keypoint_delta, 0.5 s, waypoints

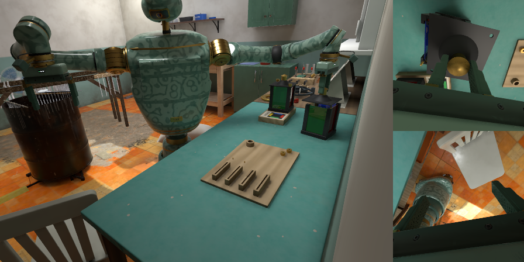R -465 184 687, 0 100 0, -98 0 -17, 110. L 539 258 949, 0 100 0, -77 0 -64, 35. Base. Camera 477, -2 41 91, 100 6 0

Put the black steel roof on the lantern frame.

R499500500 L510500510508500506492500494 B500500499
